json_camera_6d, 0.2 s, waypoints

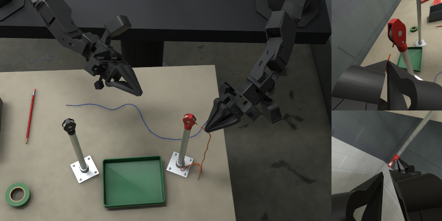R -63 -45 1001, 77 61 -18, 31 -10 95, 12. L 100 40 1007, -67 73 13, -27 -41 87, 2. Camera 1178, 4 -45 -89
{"right": {"position": [-0.063, -0.045, 1.001], "rotation": [-0.563, 0.784, 0.263, 0.306, -0.098, 0.947], "gripper": 0.012}, "left": {"position": [0.100, 0.040, 1.007], "rotation": [-0.693, -0.548, -0.468, -0.268, -0.407, 0.873], "gripper": 0.002}}

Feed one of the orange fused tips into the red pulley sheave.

{"right": {"position": [-0.063, -0.045, 1.001], "rotation": [-0.563, 0.784, 0.263, 0.306, -0.098, 0.947], "gripper": 0.012}, "left": {"position": [0.099, 0.040, 1.007], "rotation": [-0.693, -0.549, -0.468, -0.269, -0.405, 0.874], "gripper": 0.001}}
